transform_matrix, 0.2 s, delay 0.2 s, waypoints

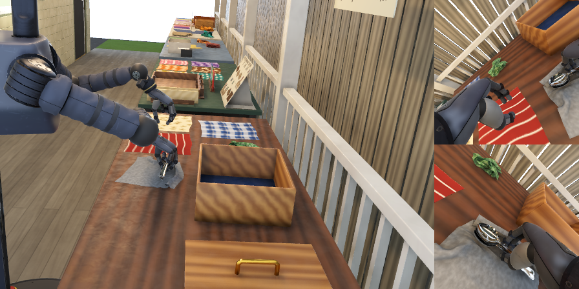R 506 99 23, 0 0 -100, 98 -22 0, 2, tips 16 38 123, 23 56 125, 6 54 124, -9 41 57, -21 40 52. L 536 313 140, 0 0 -100, -96 28 0, 25, tips 15 -27 124, 24 -67 125, 6 -67 125, -10 -40 66, -22 -39 60. Base. Camera 152 -1453 686, 32 89 -33, 95 -31 8
right matrix: 0.217 0.976 -0.002 0.506 0.976 -0.217 -0.001 0.099 -0.001 -0.002 -1.000 0.023; gripper: 0.002; thumb: 0.016 0.038 0.123; index: 0.023 0.056 0.125; middle: 0.006 0.054 0.124; ring: -0.009 0.041 0.057; little: -0.021 0.040 0.052
left matrix: -0.275 -0.961 0.004 0.536 -0.961 0.275 -0.001 0.313 0.000 -0.004 -1.000 0.140; gripper: 0.025; thumb: 0.015 -0.027 0.124; index: 0.024 -0.067 0.125; middle: 0.006 -0.067 0.125; ring: -0.010 -0.040 0.066; little: -0.022 -0.039 0.060
base: 0.000 0.000 0.000

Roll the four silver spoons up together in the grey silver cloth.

right matrix: 0.243 0.970 -0.002 0.501 0.970 -0.243 -0.001 0.101 -0.001 -0.002 -1.000 0.026; gripper: 0.000; thumb: 0.016 0.043 0.122; index: 0.022 0.054 0.124; middle: 0.006 0.051 0.123; ring: -0.010 0.042 0.057; little: -0.021 0.041 0.051
left matrix: -0.275 -0.961 0.004 0.536 -0.961 0.275 -0.001 0.313 0.000 -0.005 -1.000 0.140; little: -0.021 -0.039 0.060
